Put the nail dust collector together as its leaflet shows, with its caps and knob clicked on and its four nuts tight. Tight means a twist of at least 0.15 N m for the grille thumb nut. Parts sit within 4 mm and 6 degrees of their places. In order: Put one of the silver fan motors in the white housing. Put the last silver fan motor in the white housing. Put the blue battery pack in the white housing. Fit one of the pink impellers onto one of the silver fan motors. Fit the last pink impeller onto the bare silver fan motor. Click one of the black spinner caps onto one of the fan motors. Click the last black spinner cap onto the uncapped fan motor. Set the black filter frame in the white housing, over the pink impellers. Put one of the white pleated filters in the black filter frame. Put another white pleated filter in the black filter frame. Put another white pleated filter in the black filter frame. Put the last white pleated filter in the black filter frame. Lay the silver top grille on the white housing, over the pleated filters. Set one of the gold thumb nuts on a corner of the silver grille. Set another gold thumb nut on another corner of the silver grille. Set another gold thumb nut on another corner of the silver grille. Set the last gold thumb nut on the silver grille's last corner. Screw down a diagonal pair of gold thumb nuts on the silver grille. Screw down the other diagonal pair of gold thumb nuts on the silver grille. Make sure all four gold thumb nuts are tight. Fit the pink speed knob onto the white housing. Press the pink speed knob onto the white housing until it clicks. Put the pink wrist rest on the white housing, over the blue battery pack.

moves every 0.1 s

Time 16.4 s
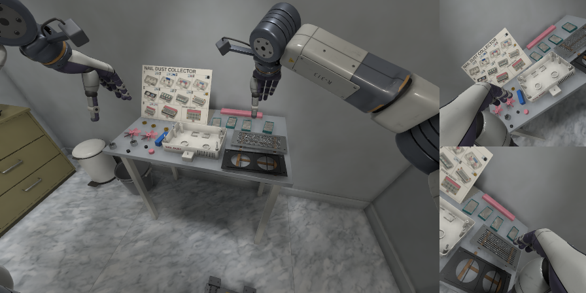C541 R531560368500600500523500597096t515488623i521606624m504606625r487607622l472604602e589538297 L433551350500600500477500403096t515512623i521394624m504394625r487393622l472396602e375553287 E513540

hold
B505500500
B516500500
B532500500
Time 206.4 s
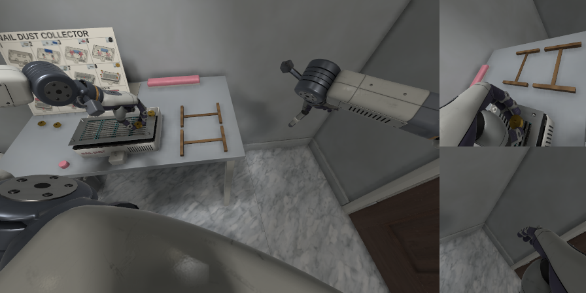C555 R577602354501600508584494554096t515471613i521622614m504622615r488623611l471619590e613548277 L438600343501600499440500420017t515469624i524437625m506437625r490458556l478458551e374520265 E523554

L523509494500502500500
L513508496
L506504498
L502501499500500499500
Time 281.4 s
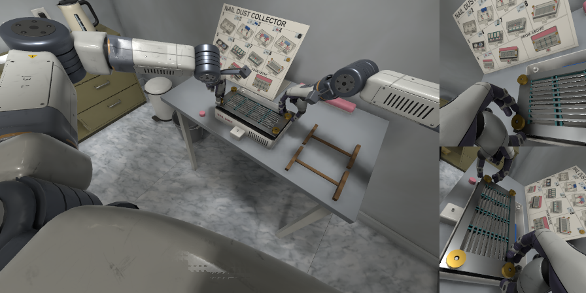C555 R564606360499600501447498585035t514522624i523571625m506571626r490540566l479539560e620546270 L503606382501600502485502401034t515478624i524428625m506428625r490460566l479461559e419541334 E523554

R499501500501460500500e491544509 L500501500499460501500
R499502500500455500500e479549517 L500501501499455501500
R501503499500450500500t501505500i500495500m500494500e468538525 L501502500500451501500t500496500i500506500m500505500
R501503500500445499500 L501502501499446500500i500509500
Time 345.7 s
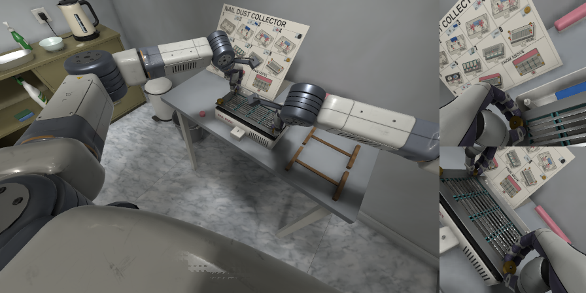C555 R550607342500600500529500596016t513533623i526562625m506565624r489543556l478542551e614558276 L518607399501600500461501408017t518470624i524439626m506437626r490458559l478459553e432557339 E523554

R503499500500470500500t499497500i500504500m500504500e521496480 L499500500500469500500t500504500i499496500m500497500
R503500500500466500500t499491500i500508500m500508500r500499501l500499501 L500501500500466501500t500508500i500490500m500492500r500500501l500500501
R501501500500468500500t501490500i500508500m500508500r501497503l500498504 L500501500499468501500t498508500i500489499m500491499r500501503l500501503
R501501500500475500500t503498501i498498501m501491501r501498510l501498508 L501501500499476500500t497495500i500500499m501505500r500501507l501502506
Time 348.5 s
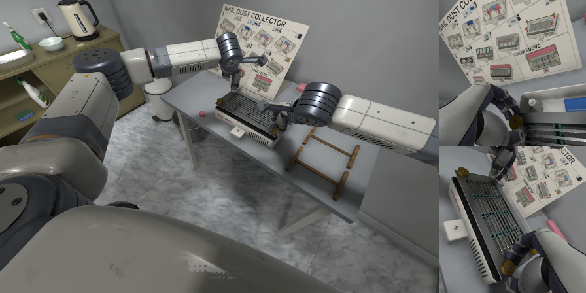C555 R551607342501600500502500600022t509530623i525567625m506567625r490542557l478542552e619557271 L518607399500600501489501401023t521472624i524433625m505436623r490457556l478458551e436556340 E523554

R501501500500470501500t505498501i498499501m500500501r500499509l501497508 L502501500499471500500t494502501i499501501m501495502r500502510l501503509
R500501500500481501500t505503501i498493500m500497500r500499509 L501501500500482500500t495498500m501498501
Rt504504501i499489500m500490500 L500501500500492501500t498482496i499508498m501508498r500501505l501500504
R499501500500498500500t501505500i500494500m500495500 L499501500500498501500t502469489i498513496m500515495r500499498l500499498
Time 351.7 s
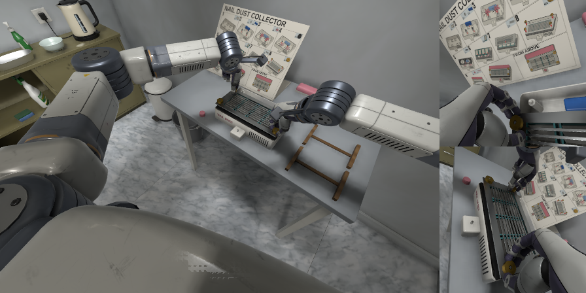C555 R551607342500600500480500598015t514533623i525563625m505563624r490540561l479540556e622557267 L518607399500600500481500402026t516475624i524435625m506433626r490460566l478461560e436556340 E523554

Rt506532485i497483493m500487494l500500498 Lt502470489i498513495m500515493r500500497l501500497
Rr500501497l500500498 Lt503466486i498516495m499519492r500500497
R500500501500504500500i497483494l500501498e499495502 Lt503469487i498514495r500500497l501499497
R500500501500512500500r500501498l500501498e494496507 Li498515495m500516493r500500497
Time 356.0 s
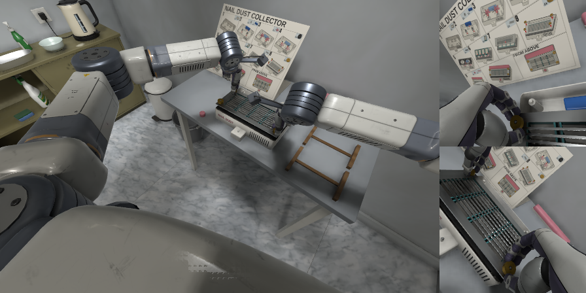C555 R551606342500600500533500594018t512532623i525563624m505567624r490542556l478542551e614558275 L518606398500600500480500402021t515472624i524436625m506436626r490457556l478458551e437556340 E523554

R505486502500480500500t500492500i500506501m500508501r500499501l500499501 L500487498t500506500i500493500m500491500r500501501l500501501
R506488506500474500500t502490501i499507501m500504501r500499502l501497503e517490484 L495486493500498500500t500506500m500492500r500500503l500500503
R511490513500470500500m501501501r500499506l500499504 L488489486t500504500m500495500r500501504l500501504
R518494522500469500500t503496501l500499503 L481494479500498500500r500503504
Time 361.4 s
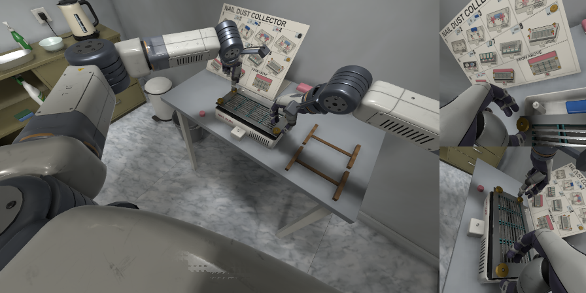C555 R551601343501600500461500592035t515522624i524571625m506571625r490540566l479539559e624554266 L518600398500600499480499402034t515477624i523429625m506429625r490460566l479461559e436552340 E523554

R500500500
L500501500
R500504500 L499504500
R500508500 L499508500
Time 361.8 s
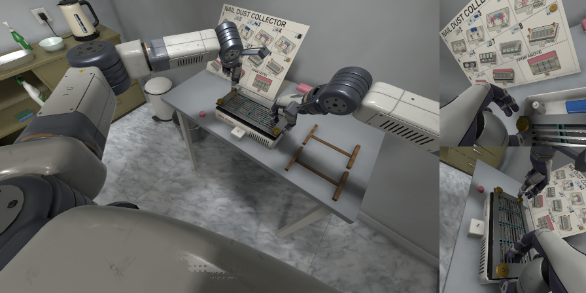C555 R551601343500600500461500592035t515522624i524571625m506571625r490540566l479539559e624554266 L518601398500600500480500402034t515477624i523429625m506429625r490460566l479461560e436553340 E523554

R499512500 L500512500501500501500
R500512500 L500514500
R500511500 L500512500
R500509500t500505500i500496500m500494500 L500509500t500495500i500505500m500506500
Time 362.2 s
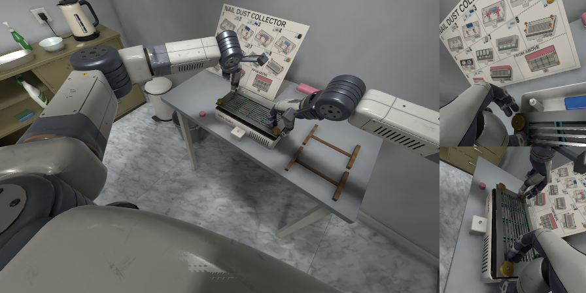C555 R551606343500600500461500592035t515522624i524571625m506571625r490540566l479539559e624557265 L517606398499600500480500402034t515477624i523429625m506429625r490460566l479461560e436555340 E523554

Rt500511500i500490500m500488500 L500504500t500489500i500511500m500511500
Rt500511500i500490500 Li500511500m500510500
Rt500503500i500498500m500499500 Lt500491498i500503499m500503498r500499499l500500499
Rt502514495i499492497m500496497r500500498l500501499 Lt502482494i499507497m500508496r500500497l500500497
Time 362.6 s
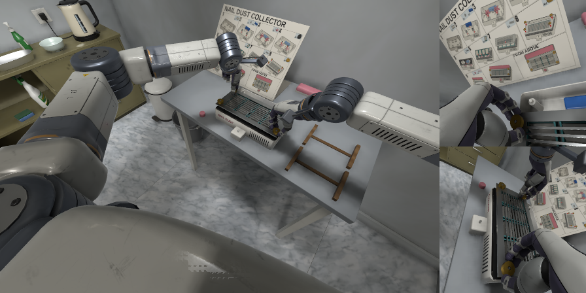C555 R551607343500600501461499592020t515529625i524567626m506562626r490540566l479539559e624558266 L518607399500600501480501402019t515470625i524436626m506437626r490460566l479461560e436556340 E523554

Rt503527489i498486495m499489494r500500497l501500498 Lt504470487i498513495m499513493l501500497
R500502500499501500500t504533485i498482494m499485493l501500497 L500501500500501500500t504469486i498515494m499515493r500500497
R499500501500509500500r500500497l501500497 L500501501500509500500t504468486i497517494m499516493r500500497l501499498
R499500501500519500500t504531486i498483495m500485494r500500497 L500500501500519499500i497518494r500500497l500500498
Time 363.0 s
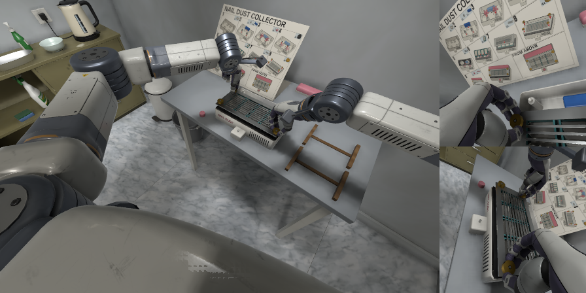C555 R551607343500600500465500594015t514533623i524564624m505560624r490540563l479539556e623558266 L517607399499600500476500403015t515467623i524436625m506438624r490460562l479461556e435556340 E523554

R499500501500528500500i498484495m500486494r500500497l500500498 L500500501500529499500r500500497l500500498e483498496
R499500501500534500500t506532485r500500497l500500498 L500501501500534500500t503469486i498517494m500514494r500500497l500500498
R499501500500533499500t508530486i497487495l500500498e485500517 L501501500500533500500t501470487m500512495l500499498
R500501500500528499500t511528488i497489496m499486493r500501497l500501498 L501501500500527500500t498472488i497516494m500511495r500499498l500499498
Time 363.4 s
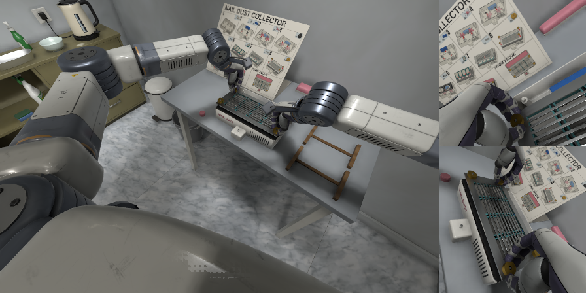C555 R551607343500600500504500600013t508533623i524561624m506562625r491540559l479539554e620558270 L517607399500600500440500420013t521466624i525436625m506440624r491460559l479460553e430555339 E523554

R500501500499517500500t513526490i498491497 L502501500500517500500t495477490i497514495m500508496r499499498l500499498
Rt515524491i498491497m500487494l500501499 L502501499t494478491m500507497
R500501501500502500500t515523491m501489495r499501499l500501499 Lt493478491r500499499l500499499
Rm501490496 Lm501507497
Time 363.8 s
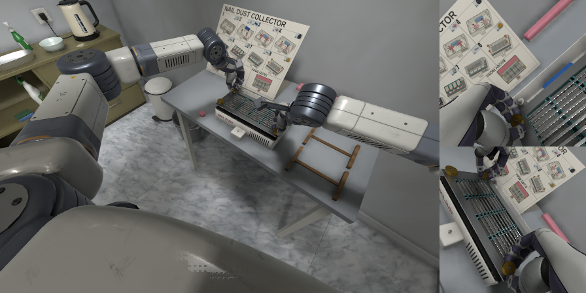C555 R551607343500600500519500598012t508534623i524562624m506560624r490541557l479540552e617559273 L517607399500600501429500430013t521467624i524436625m505441624r490459557l478459551e429556338 E523554

Rt516522492i497491497r499501499l500501499 Lt492477490r500499499
Rr500501499
R499500500499498500500t508511497i499495499m500495498 L502501499500497500500t496488496i499507498m500504498
R499500499499492500500t499500500i500499500m499500500r500500501l500499500 L501501499500492500500t501500500i499500500m499500500r500500501
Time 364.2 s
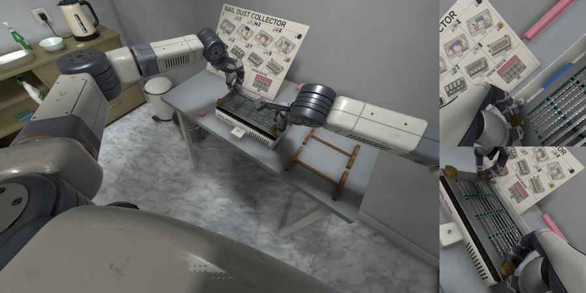C555 R551607343500600500518500598013t509533623i524562625m506560624r490542556l478541551e617559273 L517607399500600501430500429014t519467624i524437625m505440624r490458556l478458551e429556338 E523554

R499500499499488500500t499498500i500502500m500502500r500499501 L501500499500488500500t501502500i500498500m500498500
R499500499500486500500t500496500i500504500m500504500 L501500499499486500500t501503500i500496500m500496500
R500499500500488500500t502490500i500509500m501509500r500500502l501500501 L501499499500488500500t499509500i500492500m501490500r500500502l500501501
R500499500t505491501i500510500m501510500r500499504l501499503 Lt497510500i500491500m501489500l500500503
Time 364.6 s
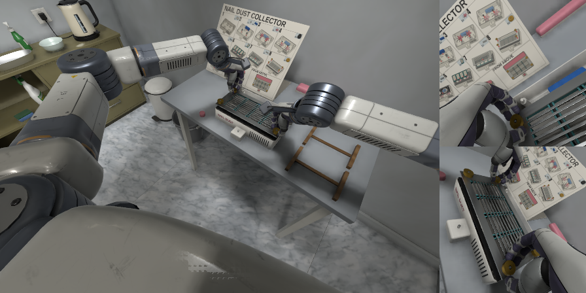C555 R551607342500600500503500600020t508530623i524565625m506565625r490541557l478540551e620558270 L517607399500600500441500420021t520470624i524433625m505437624r490458557l478458551e430556339 E523554

Rt505494501i499510500r500499503l501499506 Lt496507500i500497500r500501506l500501503
Rt504498501i499501501m500502501r500499506 Lt497502500m501497501l501502506
Ri500497500 Lt498500500m501500500r500500504
R500500500500499500500t502500500i500496500r500500504l500500502 L500500500500498500500m501501500r500500502l500500503
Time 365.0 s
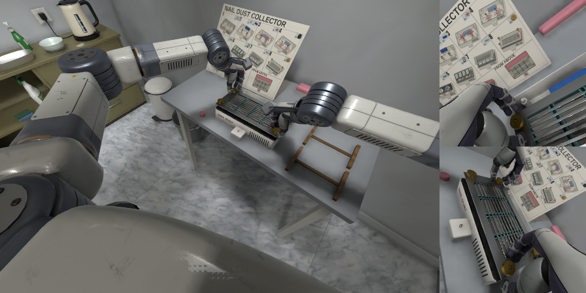C555 R551607342500600500500500600036t514522624i524573625m506572626r490540564l479539557e620558270 L517607398500600501443501418036t516478624i524428625m506427625r490459563l479461557e430555339 E523554

R500498500500492500500m500499500l500500502e503495497 L500499500500492500500m500501500r500500502l500500502
R500497500500484501500 L500497500500484500500
R501497501500476501500r500500501 L501497500500476500500
R502499500500472500500 L501499500500472500500r500500501
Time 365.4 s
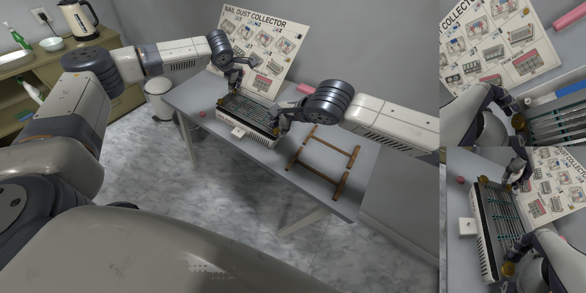C555 R551606342500600500485500599034t515522624i524571625m506572626r490540565l479539559e622557267 L517606398500600500456501410035t516478624i524428625m506428625r490459565l479461559e432555339 E523554

R501500500500473500500 L501500500500473500500
R501501500500478500500 L500500500500478501500
R499501500500487501500 L500500500500487501500
R500500500
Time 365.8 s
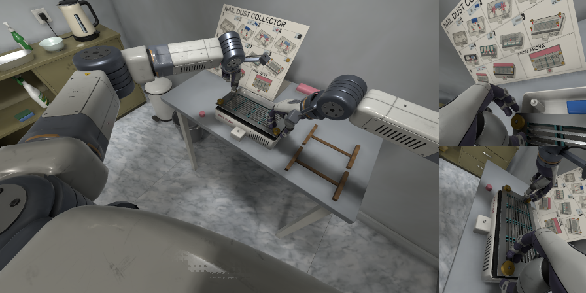C555 R551606342500600500454500589034t515522624i524571625m506572626r490540566l479539559e624557265 L518606398500600500488500401035t516478624i524429625m506428625r490459566l479461559e438555340 E523554

R500499500500499500500 L500500500500499500500
hold
hold
R499502500 L500501500e499496500
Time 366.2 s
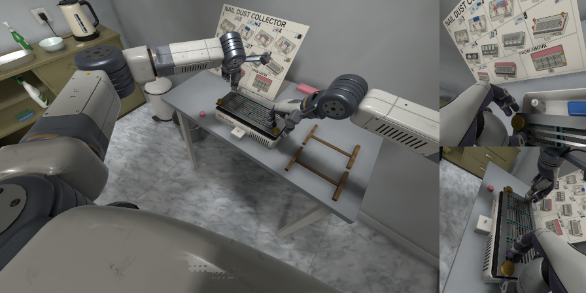C555 R551606343500600500452500588034t515522624i524571625m506572626r490540566l479539559e624557265 L518606398500600501490501400035t516478624i524429625m506428625r490459566l479461559e438555340 E523554

Re500497501 L500502500
R499503500 L500502500
R499502501 L500503499499500500500
hold
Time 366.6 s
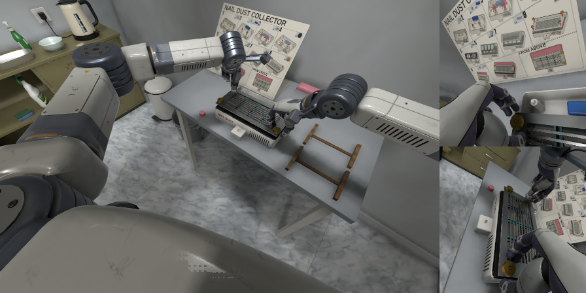C555 R551606343500600500452500588034t515522624i524571625m506571625r490540566l479539559e624556265 L518606398500600500490500400035t516478624i524428625m506428625r490459566l479461559e438554341 E523554

R499502500t500505500i500495500m500494500 Lt499495500i499505500m500505500
Rt500511500i500489500m500489500 L501501500t499489500i499511500m500511500
Rt500511500i500489500 Lt500489500i500511500m500511500
Rt501508498i499496499m500496498r500500499 Lt500498500i500501500m500501500
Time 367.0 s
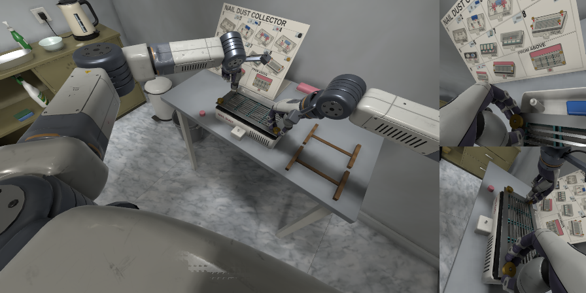C555 R551606343500600500452500588021t515529624i524564625m506564625r490540566l479539559e624556266 L518606398500600500490500400022t515472624i524434626m506435625r490459566l479461559e438554341 E523554

Rt502520493i498494497m499492496r500500497l500500498 Lt501498499i499501499m500500499r500500499l500500499
Rt504531486i498488495m499486493l501500497 Lt501491498i499505499m500506498r500500498l500500498
R500501500500502500500t504532486i498487495m499485493r500500497 L500501500500501500500i499507499r500500497l500500497
R500500501501510500500t504532486i498485495m500483493r500500497l501501498 L499501500500509500500t501491498r500500497
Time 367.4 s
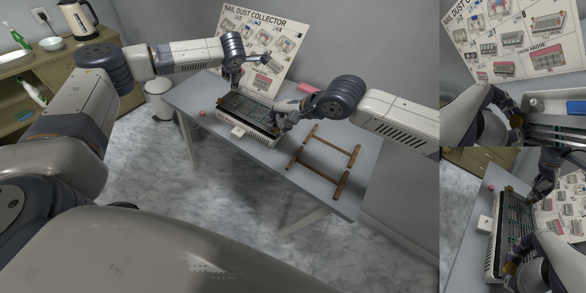C555 R551606343500600500452500588015t515532623i524562624m506563624r490540563l479539557e624556266 L518606398500600500490500400018t515469624i524436626m506435626r490459565l478461558e438554341 E523554

R500500501501519500500r500500497l500500498 L499501500500519500500t500490497i499507498m500507497r500500497l501499498
R499500501500528500500r500500497l500500498 L499501500500529500500t500489497m500507497l501499498
R500500501500534500500r500500497l500500498 L500501500500534500500t499488496i499508497m500507497r499499498
R500501501500533500500t508530487i497488495m498484492l500501498 L500501500500533500500t498487496i499509497m500507497e485499496
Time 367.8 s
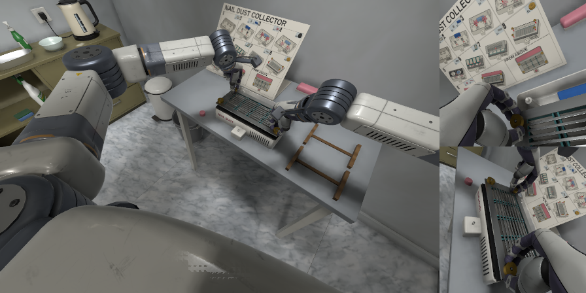C555 R551606343500600501484499599015t509532623i524559624m507563625r490540559l479540554e622557268 L517606399500600500458500409017t517468624i524435626m506438625r490459561l479460555e432555339 E523554

R501501501500528500500t511528488i498491496m498485493r500501498l500501498 L501501499500528500500t498486496i499510497
R502501501499517500500t513526490i498492497m499487494l500501498 L502501499500517500500t498485495i499512497
R501500500t514524491r500501498 Li498514496m500506498
Rt515524491r499501499l500501499 Lt498483494r500500499l500500499
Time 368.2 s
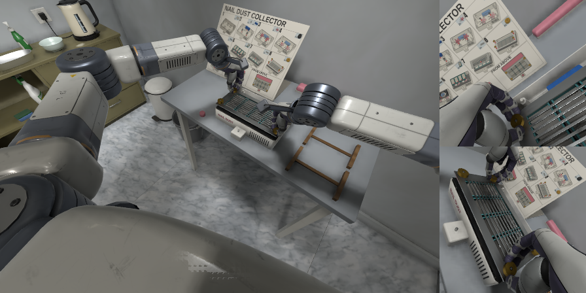C555 R551607343500600501509499600014t508532623i524560624m506563625r490541558l478541552e619558271 L517607399500600501437500423016t517468624i524436626m506439624r490459560l479460555e430555339 E523554

L502501499499501500500
Rt515524491r500502499 Lt498481493i498513496m500507497
Lt498480493r500499499
Lt498479492i498514496m500508497l500499499
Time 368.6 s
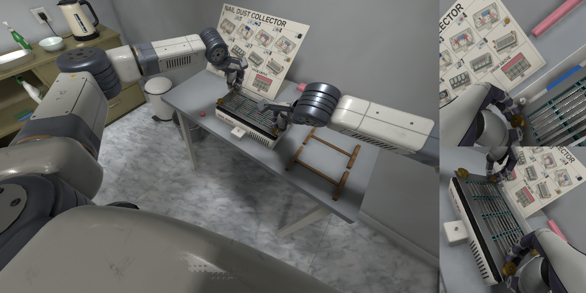C555 R551607343500600500509500600015t509532623i524560624m507563625r490543556l478542551e619558271 L517607399500600500436500423015t517468624i524436626m506439625r490459559l478460554e430555339 E523554

R500500500500496500500t508512497i499496499m499493498 L502500498500495500500t499489497i499507498m500504499
R501499500500487500500t499500500i500499500m500499500r500499500 L503500498500486499500t500501500i500499500m500499500r500501501l500500501
R502499500501477500500t500498500i500502500m500502500 L503500498500476500500t500502500i500497500m500498500r500501501l500501501
R502500500501469500500t500496500i500504500m500504500 L503500499500469500500t500504500i500496500m500496500
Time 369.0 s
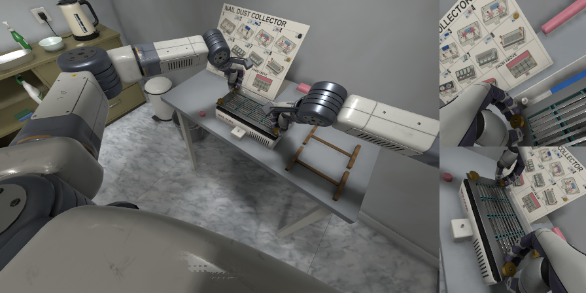C555 R551607343500600500493500600018t508530624i525562625m507564625r490542556l478542551e621558269 L518607398500600500450500414019t516469624i524434626m506437625r490459560l478459554e431555339 E523554

R502501500500466500500t502491500i500509500m500509500r500499502l500499501e511497487 L503500499500466500500t500508500i499493500m500491500r500500501l500500501
R501501500499469501500t504492500i500510500m500507500r500499504l500500503 L502501499500469500500t500509500i500495500m501491500r500500502l501501502
R501501500500478501500t506505501i499502501m500496501r500499510l501497508 L501501500500477501500t499496500i500506499m501499500r500501506l501501505
R500501500500489500500t505507501i499502501m500489501l501498507 Lt499495500i500512499m501500500
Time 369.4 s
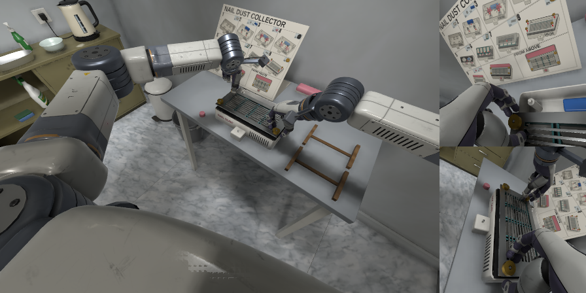C555 R551607343500600500454500589032t512524624i524571625m506570625r491541561l478541555e624557265 L518607398500600500487500401032t516476624i524430626m506429625r490460563l479461557e437555340 E523554

Rt503504500i499499500m500499500 L500500501500496500500t500494499i499503499m500503499
Rt502515496i499490498m499495497r499500499l500501500 Lt501481495i498507498m499509497r500499499l500500499
Rt503526490i498484496m499490494r500500497l500500497 L500501501500500500500t502478493i498508497m499511497r500500497l501500497
R500501500t504534485i498481494m499484493r500500497 Lt501484495i499507498m500508498r500500497
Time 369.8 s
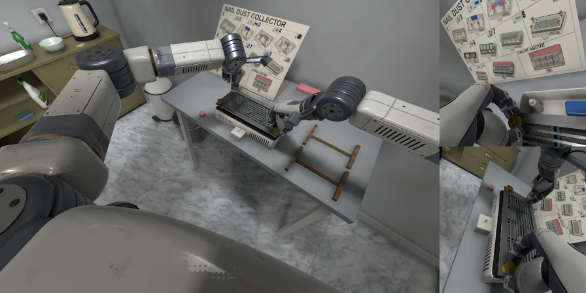C555 R551607343500600500452500587018t515532624i523566625m506564624r490540565l479540559e624557265 L518607398500600500490500400017t516467623i523436625m506434624r490460565l479461558e439555341 E523554

Rr500500497l501501498 Lt501484495i499508498m500509498r500500497l501500497
Rt503524490i499488496m500490496r500500497l501501498 Lt501483494i499509498m500509497r500500497
R499500501500505500500t503525490r500500497l501501498 L499500500500505500500t501481493i499510497m500510496r500500497l500500498
R499500501500514501500t504528487i498487496m500489495r500500497l500500498 L499500500500514500500t502479492i499511497m499511496r500500497l500500498
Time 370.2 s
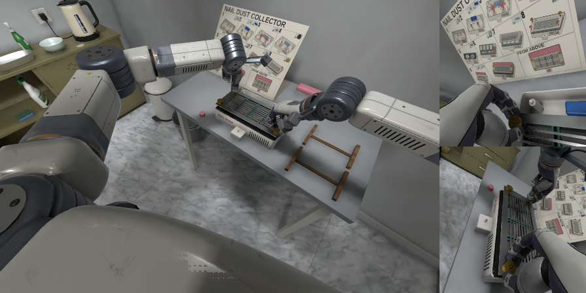C555 R551607343500600500453500588015t515533623i524564624m506562624r490540561l479540555e624557265 L518607398500600500488500401016t516467623i523437625m506435624r490460561l479461555e438555341 E523554

R499500501501524500500t504531485i497485495m500487494l500500498 L499500501500524500500e484497497
R499500501501533500500r500501497l500500498e492499510 L499500501500532500500t501477491i498512496m500512496r500499498l500499498
R499500501500534500500l500501498 L500500501500534500500t499476490i498513495
R499500501499531500500t509530486m499486494 L500501501500530499500t497475490i498514495m500512495l500499499
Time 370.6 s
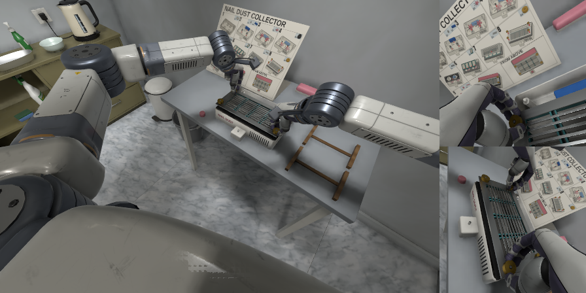C555 R551607342500600501489499599014t510534623i524563624m506563624r490541558l479541552e622557268 L518607398499600500452500412014t521466623i523438625m506437624r490459558l479460552e432554339 E523554

R500500501500522499500t511530486r499501499l500501499 L500501500500522499500t495474489r500499499l500499499
R500500501500512499500 Lt495473488m500513494
Rt515530486i497488496m500485493 L500500501500504500500i498513495m501513494r499499499
R500500501i497487496r500501499 Lt493473487i498514495m501514494r499499499
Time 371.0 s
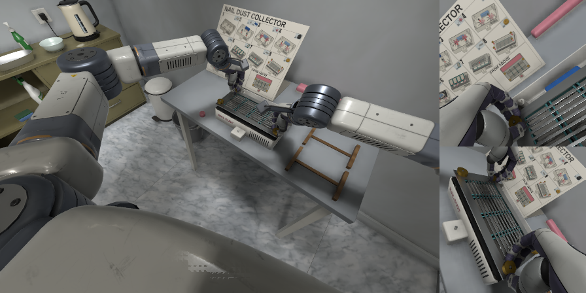C555 R551607342500600500509500600012t508535622i524562624m505562624r490542557l478542551e619558271 L518607398500600500436500423012t522465623i524439624m505437624r490459557l478459552e430555339 E523554

Rt515529487m500488495 Lt492472487
Rt512522491i498490496m500491496 Lt494479491i498510496m500511495
R499499501500499500500t504508498i499496499m500497499 L499499501500499500500t497493498i499503499m500504499
R498496501500497500500t499499500i500501500m500502500r500499500 L498496501500498500500t500501500i500498500m500499500
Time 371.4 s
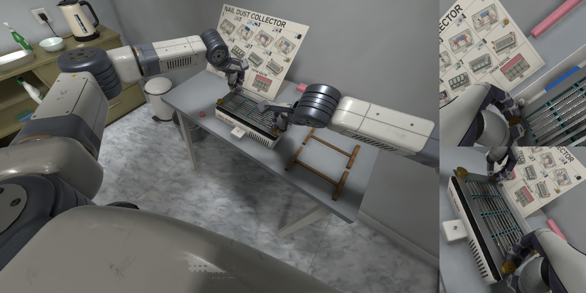C555 R551607343500600500509500600013t509535623i524563624m505561624r490543556l478542551e619558271 L518607398500600500436500423011t522465623i524440624m505437624r490458557l478459551e430555339 E523554

R498491501500493500500t499497500i500503500m500504500 L498492501500495500500t500503500i500497500m500497500
R499487501500490500500t500496500i500505500m500505500 L498487500500492500500t499504500i500495500m500495500
R504486505500486500500t504490501i500508501m501509501r500499502l500498504 L495486495500488500500t495510500i500491500m501492500r501502503l500501502
R510489511499484500500t505491501i500504501m501506501r500499506l500499503 L491489488500486500500t494510501i499493501m501495501r500502506l501502505
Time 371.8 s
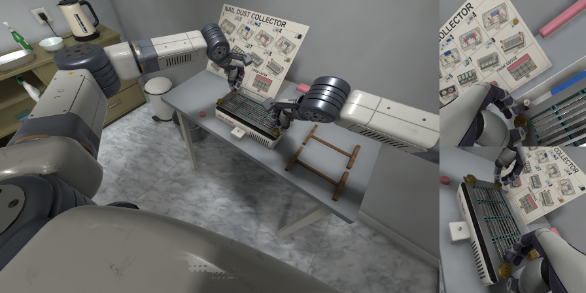C555 R551603343500600500496500600025t509529623i524569625m505568624r490541557l478541552e621556270 L517603398500600500445500417024t522471624i525433625m505432625r490458557l478459552e430553339 E523554

R517493520500483500500t505494501i499502500r500499505l501497504e507492493 L485494480500486500500t495507501l500501504
R522497527500482500500l501499505 L479497474499486500500t496503500m501499500r500500503e478495493
R525499530500482500500i500501500r500500502 L476500470499486500500t498501500r500500502l500500502
R524499530500483501500t501499500r500500502 L476499471500486500500r500500502
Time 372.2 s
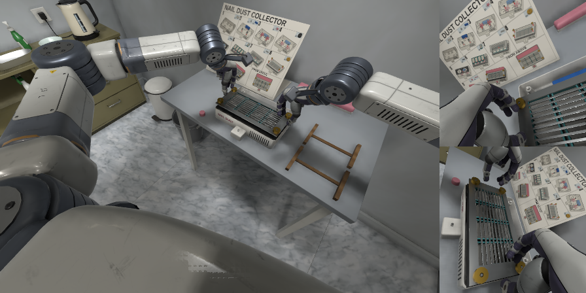C555 R559600353501600500472501596033t514523624i524571625m506571625r490540562l479539558e622553268 L510600389501600500462500408034t516478624i524429625m506429625r490460563l478460556e422551336 E523554

R519501524501485501500r500500502l500500502 L481501475500487501500r500500502
R514500518501488500500r500500502l500500501 L487501483499490501500r500500502l501500502
R507501509r500500502 L493501491t499500500r500500502
R503500503500497500500 L497500496499498500500
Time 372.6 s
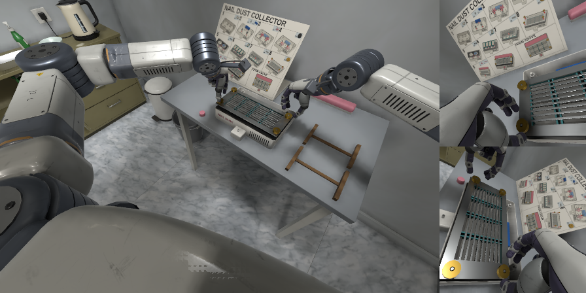C555 R565601360500600500457500590035t514522624i524572625m506571625r490540565l479539560e621555269 L504601381500600500475500403035t515478624i524429625m506428625r490460565l479461559e417551334 E523554

R500500500r500500501 Ll500500501
L500500500500500500500
hold
R500503500 L500502501
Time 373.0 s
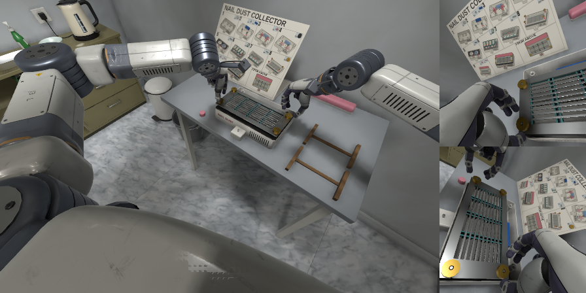C555 R565601360500600500456500590035t514522624i524572625m506571625r490540566l479539560e621555269 L503601381500600500475500403035t515478624i524429625m506428625r490460566l479461560e416551334 E523554

R500506500 L500506501
R500510500 L500510500
R501512500 L500512500
R500512500 L500512500
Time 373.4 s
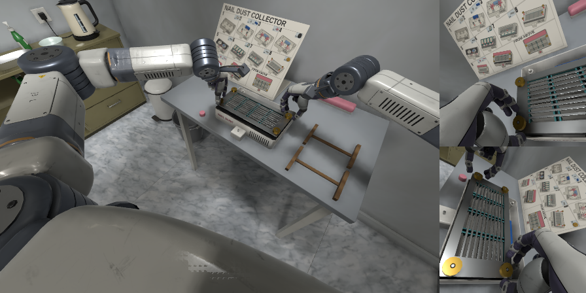C555 R565604360500600500456500590035t514522624i524572625m506571625r490540566l479539560e621557269 L503604381500600500475500403035t515478624i524429625m506428625r490460566l479461560e417552334 E523554

R500510500 L501510501
R500507500t501511500i500489500m500489500 L501506500t500488500i500512500m500511500
L500503500
Rt500510500i500492500m500494500 Li500506499m500510500
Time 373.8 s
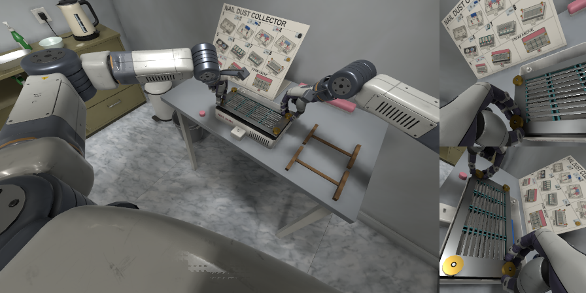C555 R565606360500600500456499590019t515529624i524563626m506563625r490540566l479539560e621558269 L504606381500600500475500403019t515470625i524437626m506437625r490460566l479461560e417553334 E523554

Rt501507498i499497499m500499499r500500499l500500499 Lt500500499i500503499m500499500
Rt502519493i498492497m500492496r500500497l500500498 Lt501488496i498509497m500505497r500500499l500500499
Rt504531486i497486494m499486493l501500497 L500501500t503476490i497515495m499511494r500500497l501500497
Rt504532486i497485494m499485493r500500497 Lt504467486i497520493m499516493
Rt504532486i497483494m499484493r500500497l501501497 Lt505467485m499515493r500500497l501499497
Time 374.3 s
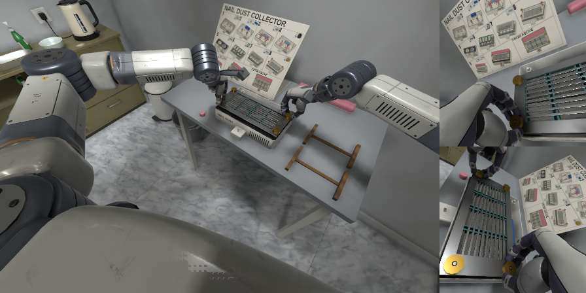C555 R565606360500600500456499590015t515532623i523562625m505562624r490540563l479539557e621558269 L504606381500600500475500403016t514468623i524438625m506438624r490460564l479461557e417554334 E523554

R500501501500506499500r500500497 L500501500500505500500i497520492r500500497l501500498
R500501501500515500500r500500497l500500498 L500500501500514500500t505468486i495518493l500500498
R500501501500525500500i498484494m501486493r500501497l500500498 L499500501500524500500t505471488i495516494m500514494r500500497l500500498e486497493
R501501501500532500500t506531487i498486495m501486494l500500498 L499500501500532500500t504473489i496515495m500513495l500500498
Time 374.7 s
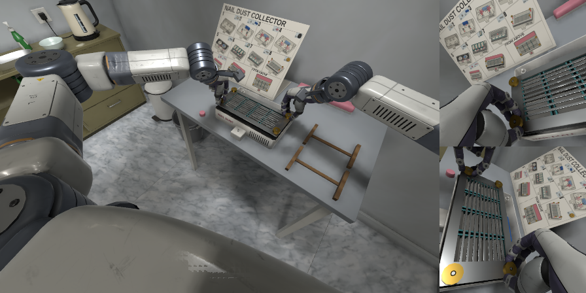C555 R565607360499600500472499596015t512532624i524561625m505561624r490540559l479540554e621557269 L504607381500600500460500408014t516468624i524439625m505438624r490460561l479460554e414554333 E523554

R501501501500534499500t507529488i498487495m501487494r500501498l500501498 L499500501500534500500t503475490i497515495m500511495r500499497l500499498
R500501500500531499500t509527489i498488496m500487494 L500501501500531500500t499477491i497514495m501509496l500499498
R500501500499522500500t510525490i498490496m500488494r499501498l500501499 L501501500500522500500t496480492i497514495m501507497r500499498
R500501500499512500500t512524491i498491497l500501499 L501501499500512500500t493482493i498513495m501505497r500499498l500499499
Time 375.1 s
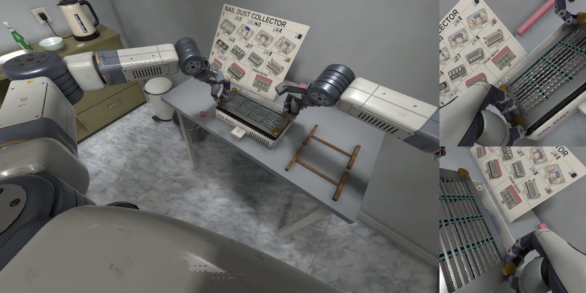C555 R565607360500600501511499599014t508532623i524560624m507563625r490541557l478541552e618557272 L503607381500600500427500431014t522467624i523437626m505441624r490459558l479459552e410554330 E523554

R501501500t514523492r499501499 Lt491483494i499513496m501504498l500499499
Ri498492498r500502499l500501499 Lr500499499
Rt515523492m498487495 Lt491481493i498515495m501505498r499498499
R501501500500499500500t512517495i498494498m499490496r500501500 L502501499500499501500t495486495i498511496m500504498r500499500
